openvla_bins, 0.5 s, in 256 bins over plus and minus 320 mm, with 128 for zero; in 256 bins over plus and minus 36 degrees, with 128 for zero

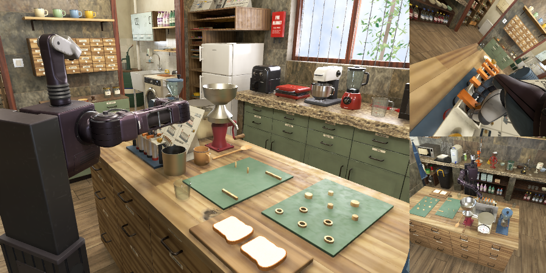R -268 -8 1489, 4 94 35, -64 -25 73, 18, tips 12 23 104, 20 54 104, 5 53 106, -8 36 47, -18 35 43. Base. Camera 1537, -1 -94 -33

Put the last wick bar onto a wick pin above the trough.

128 124 127 128 128 128 61 128 128 128 128 128 128 128 128 128 128 128 129 128 128 129 128 128 128
